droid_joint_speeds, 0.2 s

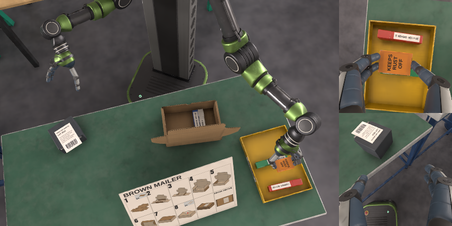R joints 29 -16 121 53 -92 54, 462 -280 934, 64 0 -76, 1 -100 1, 126, tips 0 -72 146, 12 71 147, -12 71 147. L joints 61 31 61 42 -91 59, 462 720 889, 27 25 -93, 59 -80 -4, 63, tips 0 40 145, 12 -41 147, -12 -41 147. Torso joints 684. Base. Camera 882 444 2210, -33 -17 -93, -36 93 -4

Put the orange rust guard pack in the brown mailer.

[0.00, 0.00, 0.00, 0.00, 0.00, 0.00, 0.00, 0.000, 0.000, 0.000, 0.000, 0.000, 0.000, 0.000, 0.000, 0.000, 0.39, -0.42, 0.87, 0.11, -0.43, -0.19, 0.62, 0.000, 0.000, 0.000, 0.000, 0.000, 0.000, 0.000, 0.000, 0.000, 0.000, 0.000, 0.000, 0.00]
